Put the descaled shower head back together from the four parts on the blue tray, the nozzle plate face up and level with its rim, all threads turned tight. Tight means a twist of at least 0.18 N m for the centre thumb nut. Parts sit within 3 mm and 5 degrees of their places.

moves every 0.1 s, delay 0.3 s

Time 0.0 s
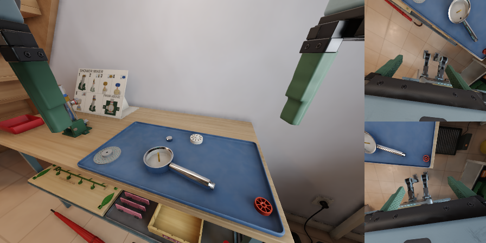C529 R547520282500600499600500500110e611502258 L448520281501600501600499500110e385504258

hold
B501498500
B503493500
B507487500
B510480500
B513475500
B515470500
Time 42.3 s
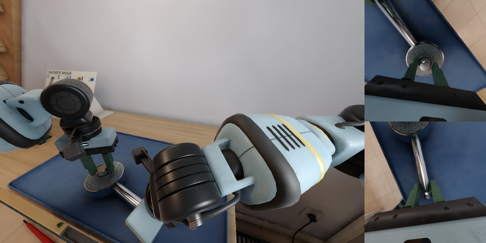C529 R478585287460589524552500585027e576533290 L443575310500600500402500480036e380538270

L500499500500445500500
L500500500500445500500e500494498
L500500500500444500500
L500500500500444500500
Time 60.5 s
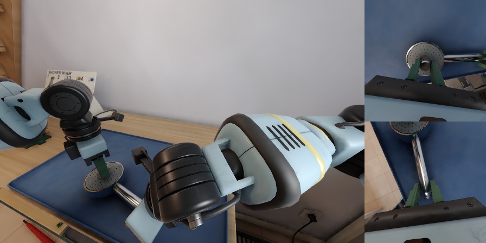C529 R478584287460589524551500586027e576533290 L443575310500600500563500422026e379533269

L500500500500556500500e500503501
L500500499500556500500
L500500500500556500500
L500500500500556500500e500504501
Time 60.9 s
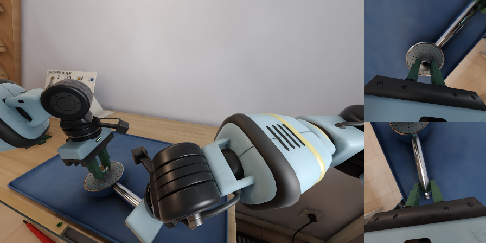C529 R478584287460589524552500586027e576533290 L443575310500600500494500400026e379536269

L500500500500556500500
L500500500500556500500e501501501
L500500500500556500500
L500500500500554500500
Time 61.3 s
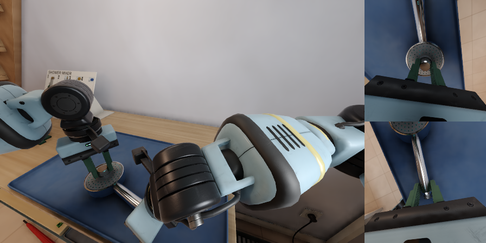C529 R478584287460589524552500586027e576533290 L443575310500600500416500446026e380537270

L500500500500551500500
L500500499500538500500e500501500
L500500499500518500500
hold
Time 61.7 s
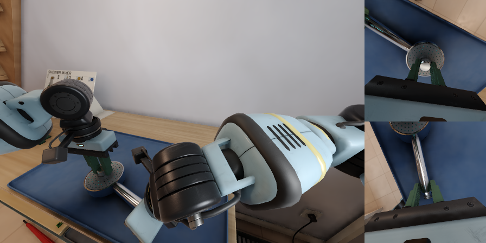C529 R478584287460589524552500586027e576533290 L443575310500600500401500515026e380539270

hold
L501500500500500500510
hold
hold
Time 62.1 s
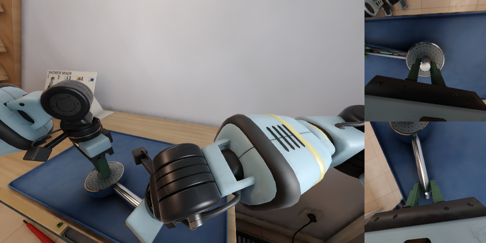C529 R478585287460589524552500586027e576533290 L443575310500600500417500556026e380540270

hold
L499500500500497500500
L499500500500480500500
L500500500500462500500
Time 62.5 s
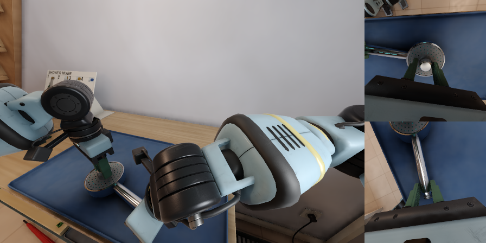C529 R478585287460589524552500586027e576533290 L443575310500600500417500556036e380540271

L500500500500450500500e500494499
L500500500500446500500
L500500500500444500500
L500500500500444501500e499496499
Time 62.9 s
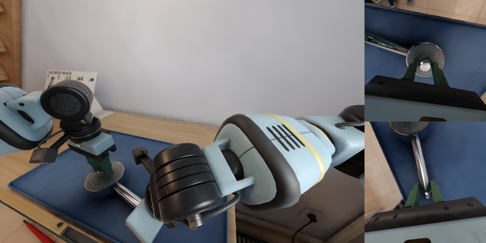C529 R478585287460589524552500585027e576533290 L443575310500600500405500531036e380540270

L500500500500444501500
L500500500500445500500
L500500501501445500500e500495499
L500500501500444500500
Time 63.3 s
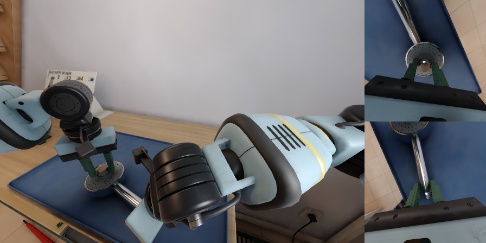C529 R478584287460589524552500585027e576533290 L443575310500600500408500460036e379537270

L500500500500444500500e501492498
L500501500500444501500
L500499500500444501500
L500500500500444500500e499496498
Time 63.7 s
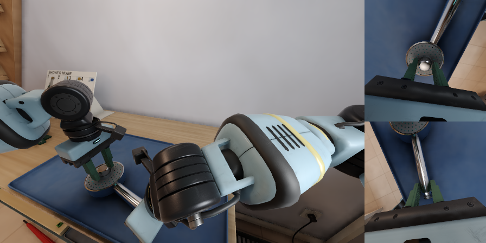C529 R478585287460589524552500585027e576533290 L443575310500600500477500403036e379536270

L500500500500445500500
L500500500501445500500
L500500500501444500500e499493497
L500500500500444500500
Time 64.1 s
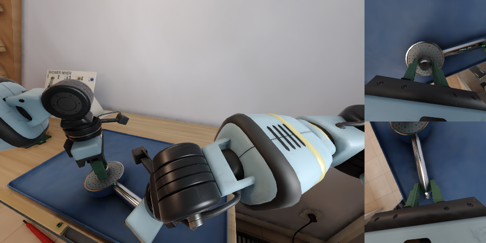C529 R478584287460588524552500585027e576533290 L443575310500600500557500418036e379533269

L500499500500444500500
L500500500500444500500e500494498
L500500500500444500500
L500500500500445500500
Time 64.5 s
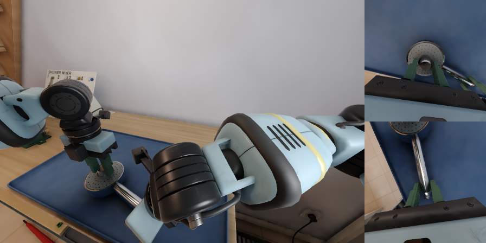C529 R478584287460589524552500585027e576533290 L443575310500600500599500487036e379531268

L500500500500445500500e500494498
L500500500501444500500
L500500500501447501500
L500501500500454500500e501493498
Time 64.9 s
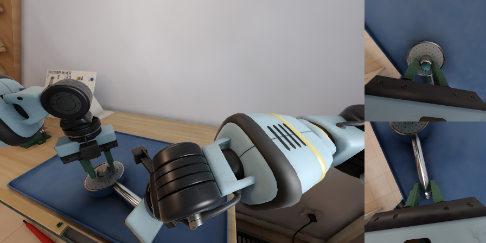C529 R478584287460589524552500585027e576533290 L443575310500600500576500565036e379529268

L500500500500473500500
L500499500500490500500
hold
L500500500
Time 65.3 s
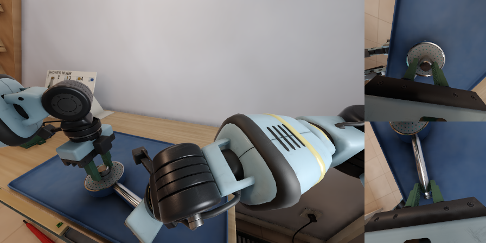C529 R478584287460588524552500585027e576533290 L443575310500600500509500600036e380526267

L500500500500501500463
hold
L500500500500500500500
hold
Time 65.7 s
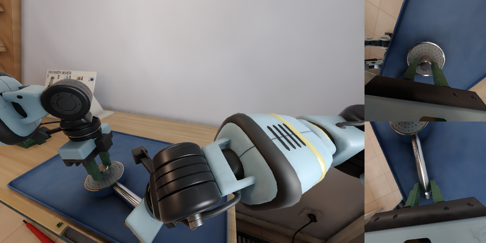C529 R478584287460589524552500585027e576533290 L443575310500600500500500600036e380525266

L500500500500503500500
L500500500500519500500
L500500500500537500500
L500500500500549500500
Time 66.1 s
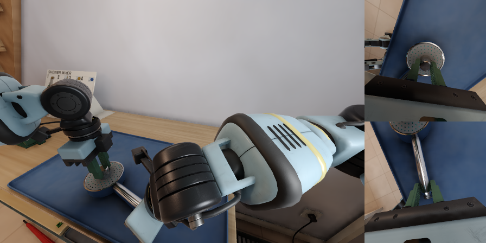C529 R478584287460589524552500586027e576533290 L443575310500600500501500600027e380525266

L500500499499554500500e500505502
L500500499499555500500
L500500499499556500500
L500500500500556500500e499506501
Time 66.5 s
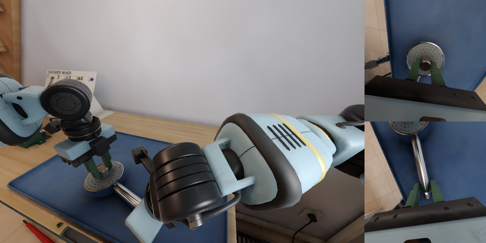C529 R478584287460589524552500586027e576533290 L443575310500600500546500589027e379528267

L500500500500556500500
L500500499499556500500e500503501
L500500499499556500500
L500500499499556500500
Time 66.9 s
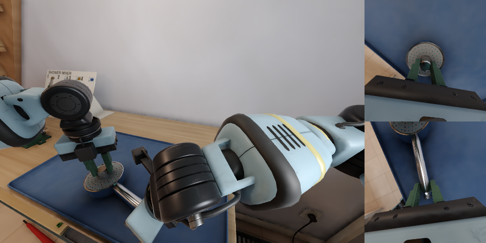C529 R478584287460589524551500586027e576533290 L443575310500600500597500525027e379530268

L500500500500555500500e501504502
L500500500500556500500
L500500500500556500500
L500500500500556500500e501505502
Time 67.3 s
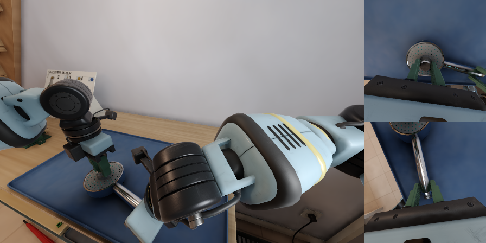C529 R478584287460589524551500586027e576533290 L443575310500600500584500445027e379533268

L500500500500555500500
L500500500500552500500e500503502
L500500500500547500500
L500500500500538500500
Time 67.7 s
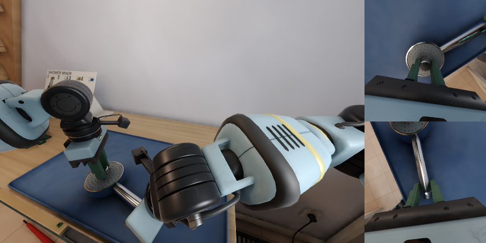C529 R478585287460589524551500586027e576533290 L443575310500600500516500401027e379535269

L500500500500530500500e499499500
L500500500500527500500
L500500500500528500500
L500500499500529500500
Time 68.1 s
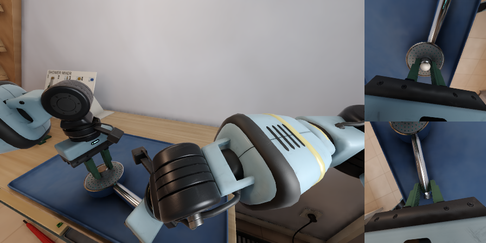C529 R478585287460589524552500586027e576533290 L443575310500600500450500414027e379537270

L500500499500528500500
L500500500500528500500
L500500500500528500500
L500500500500528500500e500500500
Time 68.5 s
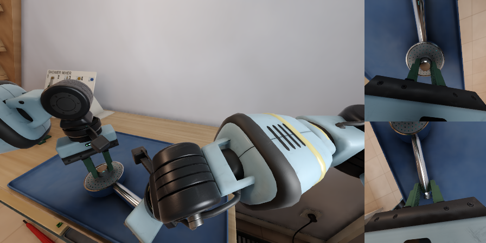C529 R478584287460589524552500586027e576533290 L443575310500600500419500441027e379537270

L500500500500526500500
L500500499499516500500
hold
L500500500500502500500
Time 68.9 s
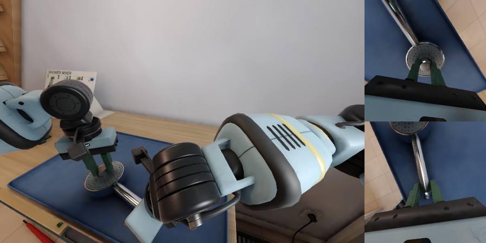C529 R478584287460589524552500585027e576533290 L443575310500600500404500473026e379538270

hold
hold
L500500500500508500500
L500500500500516500500
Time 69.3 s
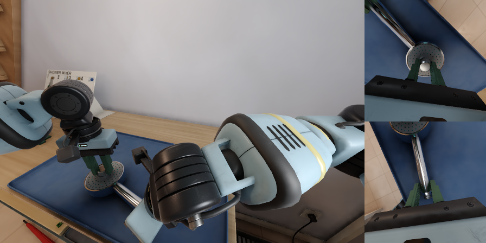C529 R478584287460589524552500585027e576533290 L443575310500600500400500491026e380538270

L500500500500519500500
L500500500500518500500
L500500500500512500500
hold
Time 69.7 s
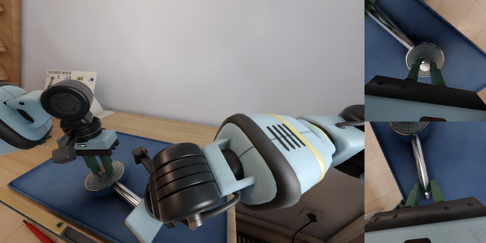C529 R478584287460589524552500585027e576533290 L443575310500600500400500502026e380539270

L500500500500502500500
hold
R500500500500500500519 L500500500500501500515
hold
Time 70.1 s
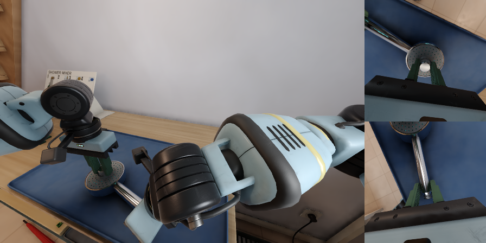C529 R478584287460589524552500585027e576533290 L443575310500600500402500518027e380539270

hold
hold
R500498500 L500499500
R500491500 L500492500
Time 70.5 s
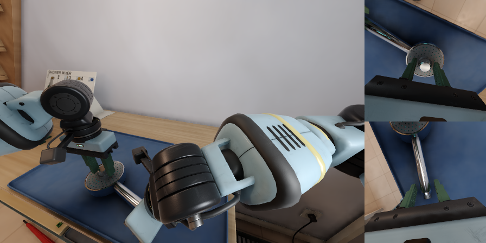C529 R478584287460589525552500585046e575533290 L443575310500600500402500519042e380539270

R501481500 L499481500e502488500
R508468499 L492467500
R516458499 L484458500e497473490
R525460499 L475460500e493476486
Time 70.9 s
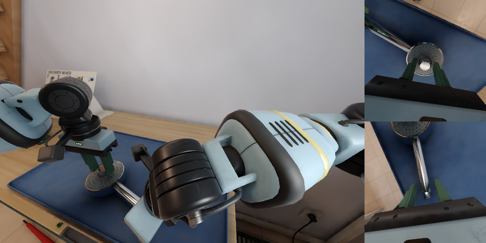C529 R478583287460588525552500585046e576532290 L443574310500600500402500519042e380539270

R531467499 L469467500e490486485
R527478500 L473479500e492493489
R518488500 L482487500
R508495500 L491495500
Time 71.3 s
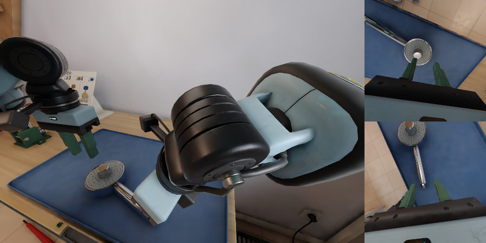C529 R484567287460588525552500585046e582524287 L436558310500600500402500520042e378529267

R503498501 L497498501
hold
hold
hold
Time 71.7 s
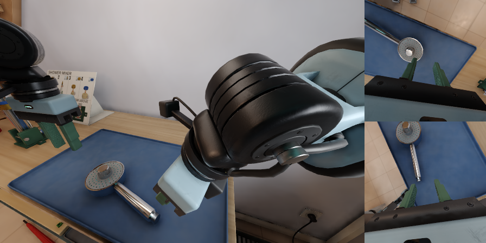C529 R493561287460588525552500585046e591523283 L428552310500600500402500520042e375528263

hold
hold
hold
hold
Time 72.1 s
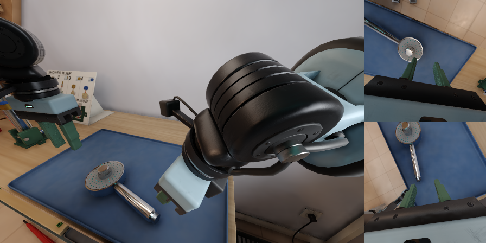C529 R493561287460589525552500585046e591523283 L428552310500600500402500520042e375528263

hold
hold
hold
hold
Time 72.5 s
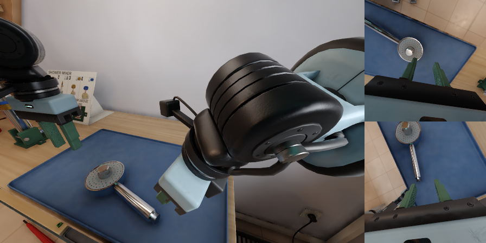C529 R493561287461589525552500585046e591523283 L428552310500600500402500520042e375528263

done
